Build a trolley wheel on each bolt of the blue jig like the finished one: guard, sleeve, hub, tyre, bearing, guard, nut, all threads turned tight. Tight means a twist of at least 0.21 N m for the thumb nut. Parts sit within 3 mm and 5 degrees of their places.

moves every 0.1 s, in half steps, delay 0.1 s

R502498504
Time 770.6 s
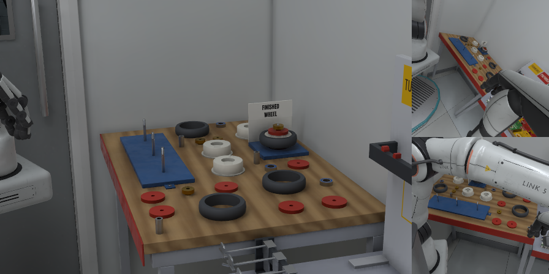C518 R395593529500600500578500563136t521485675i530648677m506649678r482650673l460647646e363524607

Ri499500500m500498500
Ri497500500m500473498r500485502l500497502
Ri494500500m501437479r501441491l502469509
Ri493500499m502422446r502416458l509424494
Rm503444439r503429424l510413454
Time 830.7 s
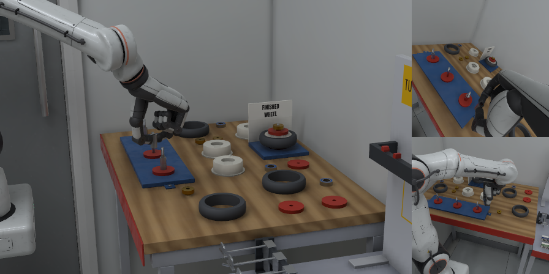C518 R468628625490599511579501561002t524549654i526580656m509564589r486561579l469559573e356537620

R490490612502490499500
R491496610504492498500
R490504606504492498500
R491512597504492500500
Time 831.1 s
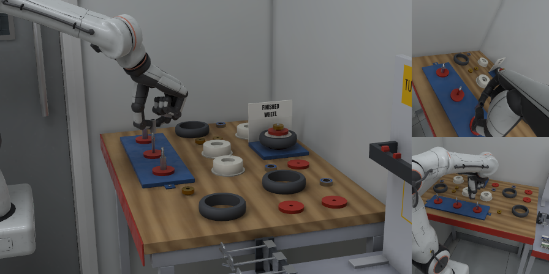C518 R466626649489599510575501567002t524549654i526580656m509564589r486561579l469559573e352537619

R492522570504494500500
R496524538
R499516513
R499506503502500499500
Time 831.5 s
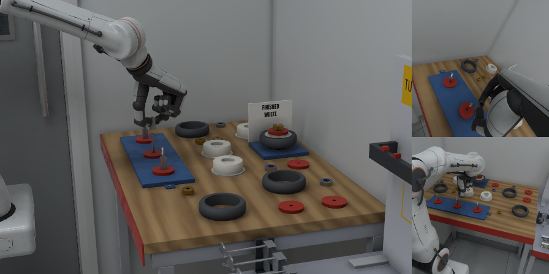C518 R464630665488599510571501570002t524549654i526580656m509564589r485561579l469559573e354537618

hold
hold
hold
hold
R501498497
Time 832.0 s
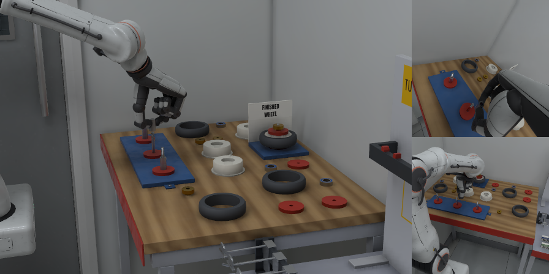C518 R464631665489599511571500570002t524549654i526580656m509564589r486561579l469559573e354537618

hold
R501500497
hold
hold
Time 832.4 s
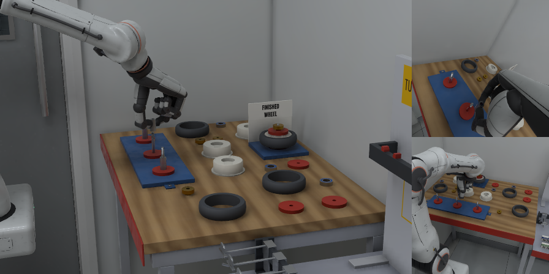C518 R464631665489599511571500570002t524549654i526580656m509564589r485561579l469559573e354537618

hold
R496500512505500496500
R493502525508500494500
R492506523
R495508513504500498500
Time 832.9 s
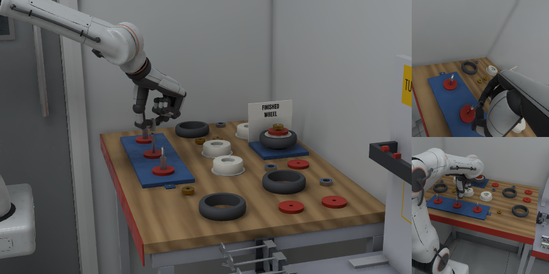C518 R464632668491599514571497570002t524549654i526580656m509564589r485561579l469559573e353537618

R498506505
R500508500
R499520498
R499534498
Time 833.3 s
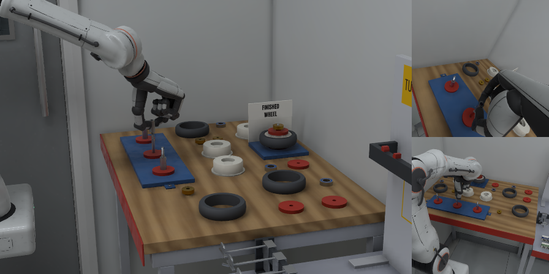C518 R463633670491598516571495570002t524549654i526580656m509564589r485561579l469559573e353537618

R499548498
R499554498
R497546499
R499530498
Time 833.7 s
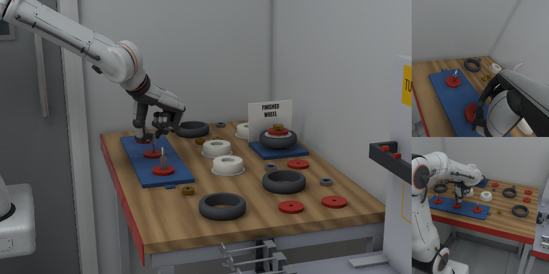C518 R463643670491598516571495570002t524549654i526580656m509564589r485561579l469559573e358537618

R499514498
hold
hold
hold
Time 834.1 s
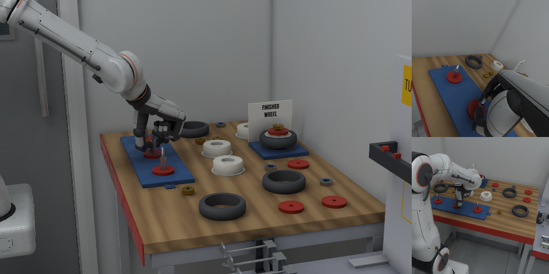C518 R463648670491598516571495570002t524549654i526580656m509564589r485561579l469559573e360537619

hold
R499498498499498498500t501505498i501496498
Rt500502499i500498499
R499488498500498500500t500499500i500501500
R499476498t500498500i500501500
